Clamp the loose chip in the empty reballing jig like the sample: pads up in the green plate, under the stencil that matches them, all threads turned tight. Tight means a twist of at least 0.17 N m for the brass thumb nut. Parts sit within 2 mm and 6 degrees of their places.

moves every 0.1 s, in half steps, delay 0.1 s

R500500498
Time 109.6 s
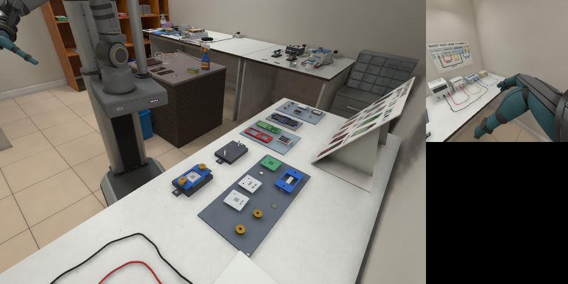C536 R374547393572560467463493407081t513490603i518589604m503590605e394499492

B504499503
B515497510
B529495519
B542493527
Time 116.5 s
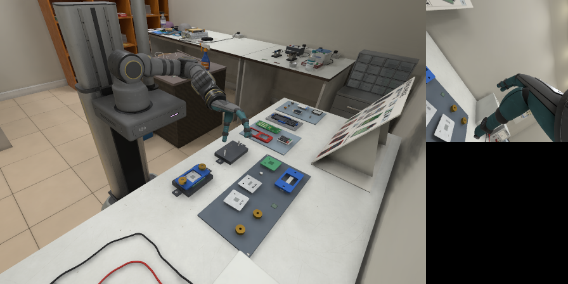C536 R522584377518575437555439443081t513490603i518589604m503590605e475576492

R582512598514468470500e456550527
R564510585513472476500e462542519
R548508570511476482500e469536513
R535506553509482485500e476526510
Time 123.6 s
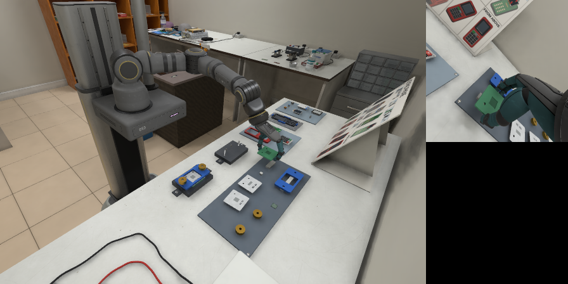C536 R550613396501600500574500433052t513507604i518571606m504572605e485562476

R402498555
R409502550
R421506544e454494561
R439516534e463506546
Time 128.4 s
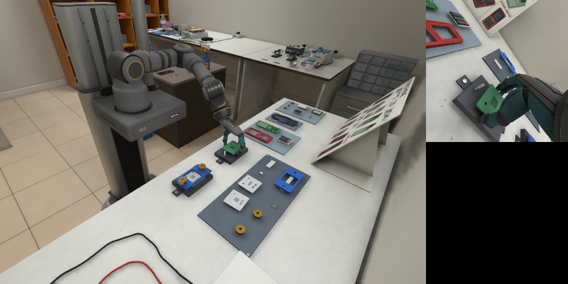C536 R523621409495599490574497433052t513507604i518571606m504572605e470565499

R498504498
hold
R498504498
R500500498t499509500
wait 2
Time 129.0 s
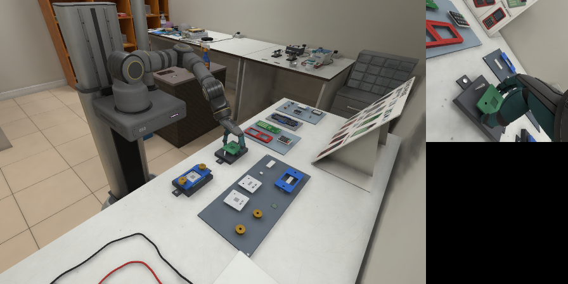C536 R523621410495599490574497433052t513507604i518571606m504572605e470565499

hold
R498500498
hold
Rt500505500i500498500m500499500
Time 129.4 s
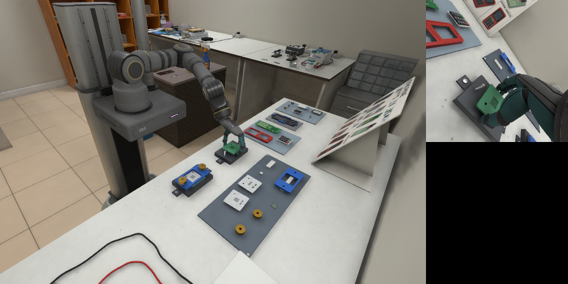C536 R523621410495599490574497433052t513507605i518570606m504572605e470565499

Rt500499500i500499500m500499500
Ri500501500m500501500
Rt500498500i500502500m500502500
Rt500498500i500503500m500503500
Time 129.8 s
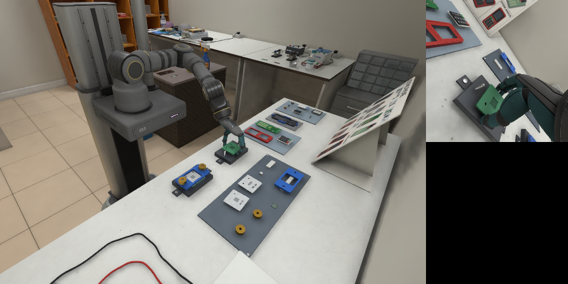C536 R523621410495599490574497433055t513505604i518572606m504573605e470565499

hold
hold
Ri500501500
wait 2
R500496498t500496500i500504500m500504500
R498490498
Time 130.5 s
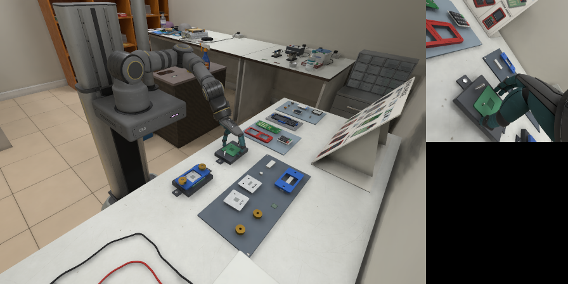C536 R523621410495599490574497433059t513503605i518575606m503575605e470565499

R497480495504500499500
R495470493511500496500t500499500
R492466488516502493500
R490470488518502491500
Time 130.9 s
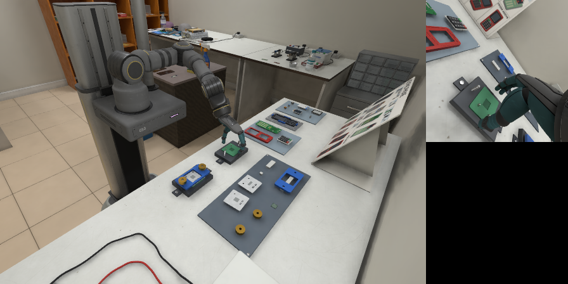C536 R522617409497600494574499433066t513500605i518578606m503579605e471561498

R494480491
R495490493507500497500
hold
R498498498
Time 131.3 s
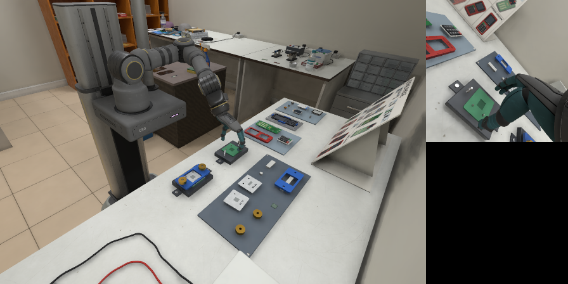C536 R521614408499600500574500432066t512500605i518578606m503579605e472558496

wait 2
Rt500499500i499502500m500495500
Rt500496500i497506500m500478493
Rt500492500i496508499m501466478
Rt500492499i496508498m501467466
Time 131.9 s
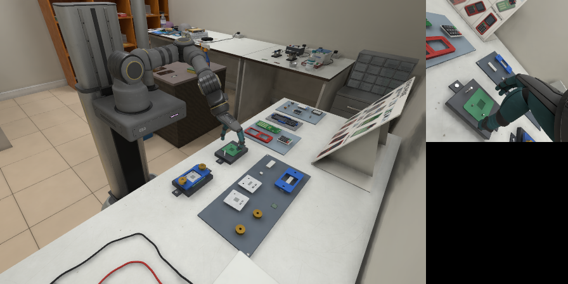C536 R521614408499600500574500432065t512498605i517581606m503570604e472558496

Rt500494499m501481467
Rm500494482
Rm501498491
hold
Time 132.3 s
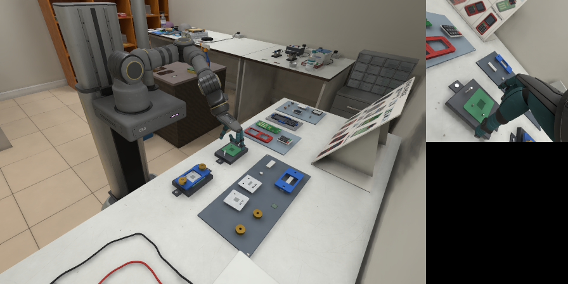C536 R521614408499600500574500432061t512490603i513589604m505538566e472558496

R501498494t500507501i500498501
R508494477500502500500t501510499i500492501
R519488455500504500500t500513494i500489497
R532490427500506500500t500513487i500489492e546506437
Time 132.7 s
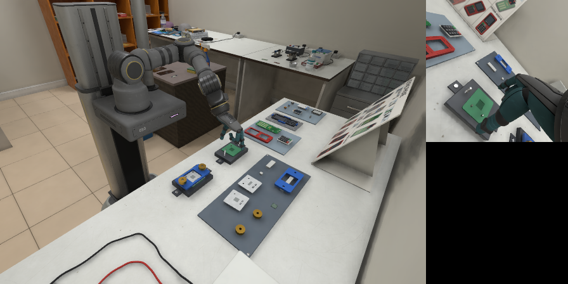C536 R522614407499600500574500432053t513496604i513586605m505537563e473558495

R542494404500506498500t500510488i500489487e556510415
R549498389500508498500t501511492i500490490e557514399
R550498381500508498500t502511497i501490494e550512391
R553500378500510500500t501508499i501490498
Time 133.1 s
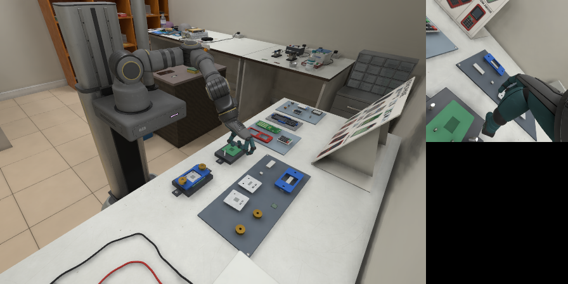C536 R529613392499600500571501430030t513511591i513569593m505537563e482559482

R553498376498510500500t501505500i501495500
R553500376498510498500t500501500i499500500
R553500380498508498500t500501499i500498499m500500499e512518368
R549500389498508498500t499498500i500498500e501524374
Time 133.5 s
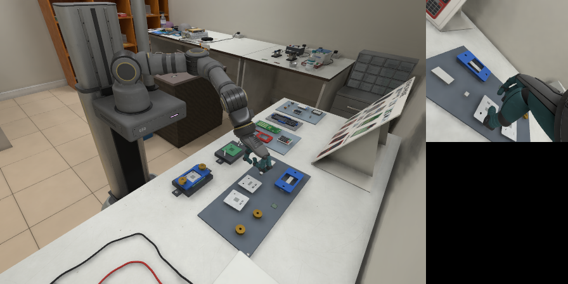C536 R539613368499600500566501425018t514519591i514562591m505537563e489562454

R543502400498506498500t499499500i500499500
R533514423498506498500t500504499i500496499m500500499
R525526444t500501500i500499500m500500501
R516534468t501504499i501496499m500500499
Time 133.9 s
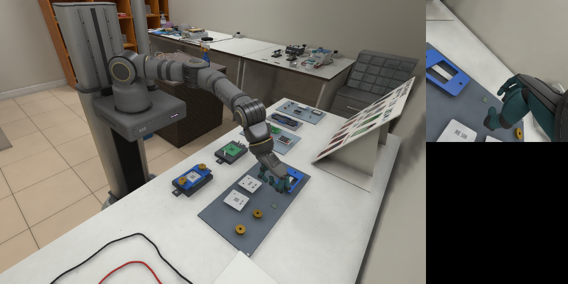C536 R546613353499600500563501423017t513519590i514559591m505537562e487564439

R507530483t501499501i500501501m500500501
R501520494500502498500
hold
hold
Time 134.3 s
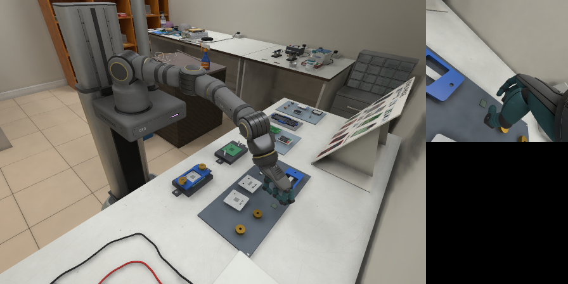C536 R547619349499600500562501422015t514520591i514558591m505537562e485567432

hold
hold
R504510501500486500500
R506520501500476500500
R506528501500470500500
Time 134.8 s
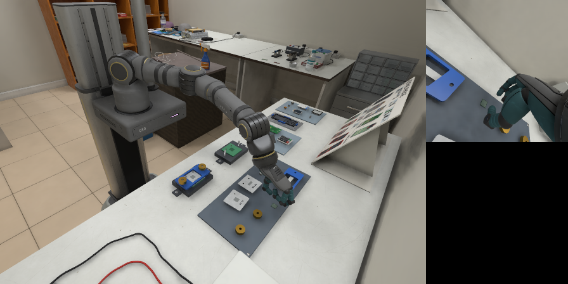C536 R548620349499600500565501424016t515520591i514559592m505537563e485568431

R506530501500474498500
R504528501500482498500
R502524500
R500516500500498500500
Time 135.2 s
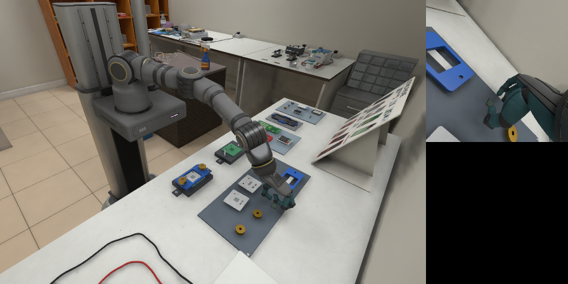C536 R549625349500600500575500434016t515520591i514559592m505537563e484569429

hold
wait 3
R498500500
R498502500
R498504500
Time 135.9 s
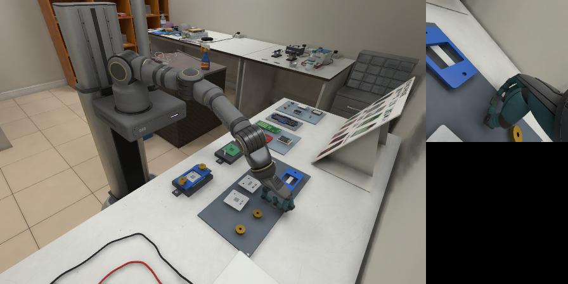C536 R549627349500600500575500434016t515520591i514559592m505537563e484569428

R498504500
R500504500
R500504500
R500506500
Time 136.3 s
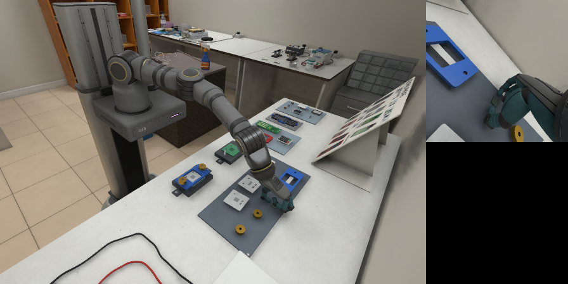C536 R549628349500600500575500434016t515520591i514558591m505537563e484570428

R498500500t499500499
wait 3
Rt500500501i499501501
hold
Rt501502500i500498500
R500498498t501505500i501495500
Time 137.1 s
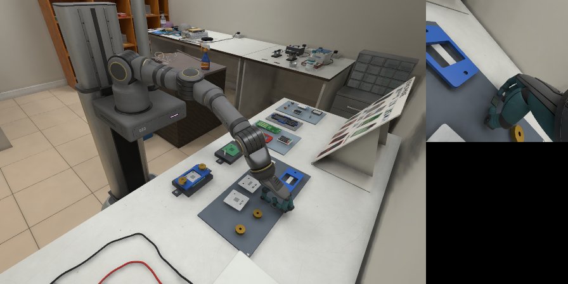C536 R549628349500600500576500434016t514519591i514559591m505537563e484570429

hold
Ri500495500
Rt500502500i500495500
Rt500502500i500495500
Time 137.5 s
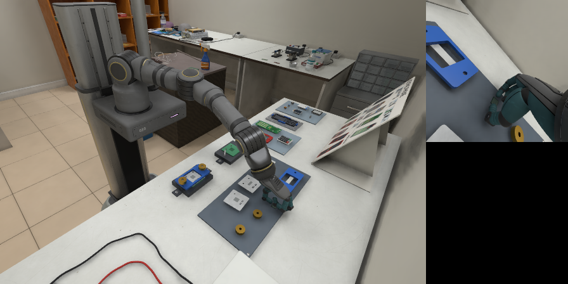C536 R549628349500600500575500434009t515524591i515554591m505537563e484570428

Rt500502500i501495500
Rt500503500i501495500
R498500500t500501500i500497500
R498500500t500501498i500498498m500500499
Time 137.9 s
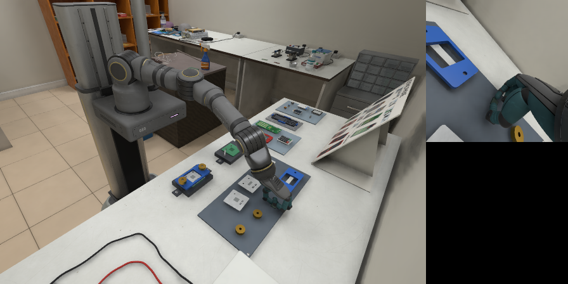C536 R549628349500600500575500434005t515526591i515549592m505537563e484569428

Rt500503497i500497497m500500497
hold
R498492500t501505498i501495498m500500497
R498484500m500500497
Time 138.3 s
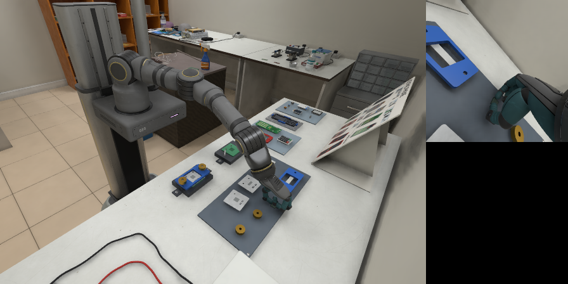C536 R549628349500600500575500434005t514526590i515549591m505537560e484570428

R500468500500500498500
R498454500m500500497
R497436508
R490426521
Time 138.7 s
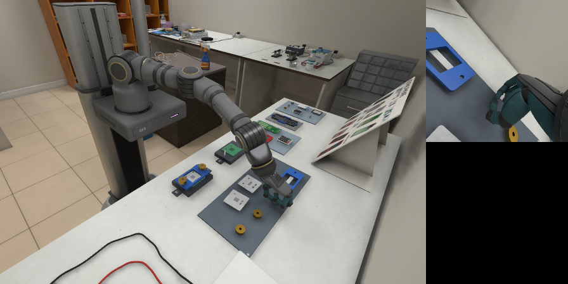C536 R549623349500600500575500434005t515526590i515549592m505537557e484567429

R476440551m500500498e520460579
R463464581e522468614
R453486603500502502500e516472633
R449496613e503474637
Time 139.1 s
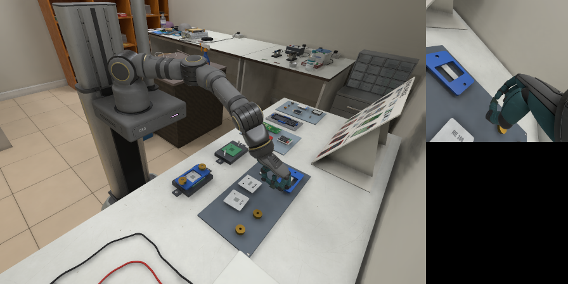C536 R546613357501600500575499434005t515526591i515549592m505537555e488560441

R446500614e492478631
R447500612502502502500e482480623
R447500612e472484619
R447500612e463486615
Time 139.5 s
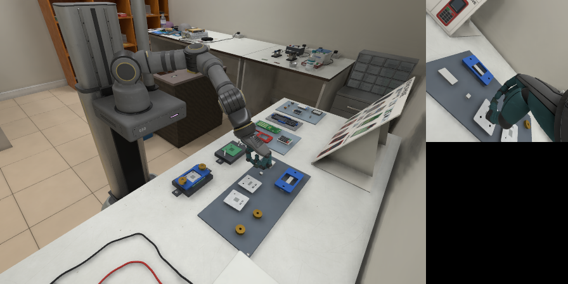C536 R536612379501600499575499433005t515526591i515549592m505537554e486555470

R449500611e453486611
R450502605e446486604
R456506596502502502500e445490591
R461510580e450498574
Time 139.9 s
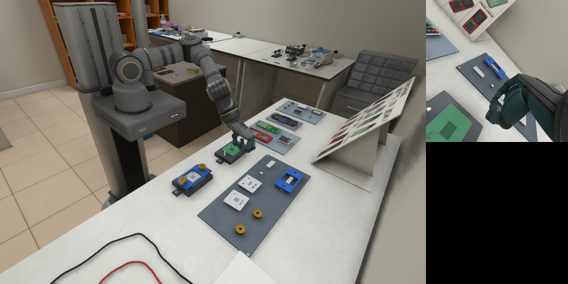C536 R528612396501600500574499433005t515526591i515549592m505537554e480553484

R473524558
R484538534
R491540515
R497532504
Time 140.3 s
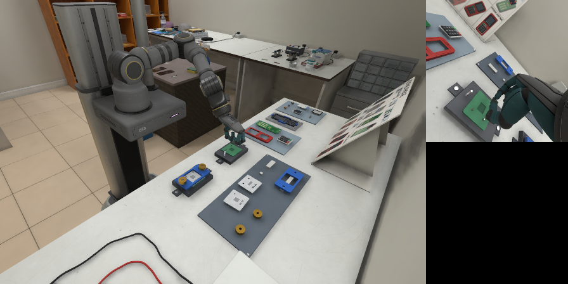C536 R523616408500600500574500433005t515526591i515549592m505537554e473554495

R498518500
hold
hold
R500500498
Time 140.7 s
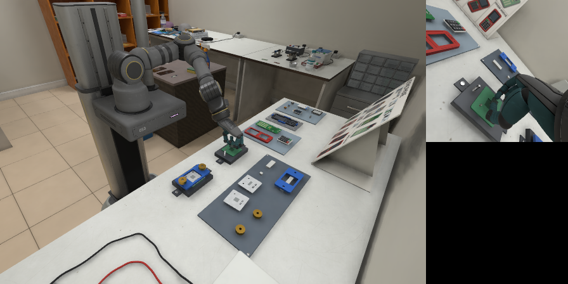C536 R523620409500600500574500433005t515526591i515549592m505537554e473556495

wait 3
R500502498
R500504500
R500508500
R500510500
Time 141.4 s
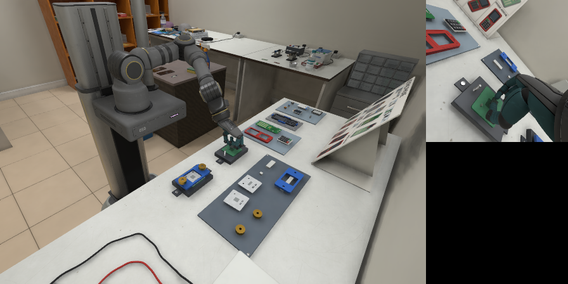C536 R523621409500600500574500433005t515526591i515549592m505537554e473556495

R500512498t500504499
R500510498
R500508498
R498506500
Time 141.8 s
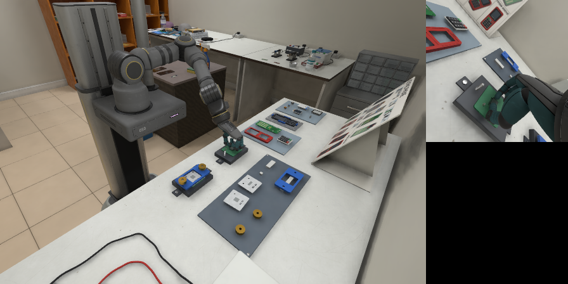C536 R523623409500600500574500433005t515525591i516548592m505537554e473557495

R498504498
R498502498
hold
hold
Rt500508496i501494496
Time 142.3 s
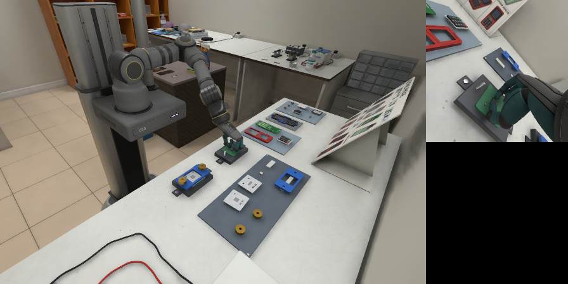C536 R523624409500600500574500433005t515525591i516548592m505537554e473557495

Rt500507497i501494497
Rt500502499i500498499
Rt500499500i500501500
Rt500498500
